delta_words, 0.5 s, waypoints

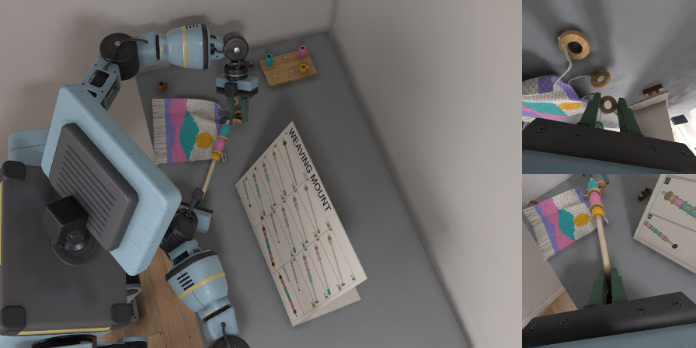R -120 1394 580, 20 70 68, 96 0 -28, 10. L -20 1395 851, 5 79 -61, 89 -32 -34, 30. Base. Camera 1440, 3 90 43, 100 -3 0

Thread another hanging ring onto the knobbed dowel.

R right 9 up 2 near 5 tipaway 0 close 10 L left 3 up 3 away 2 tipnear 8 tipleft 2 close 30 B500500500
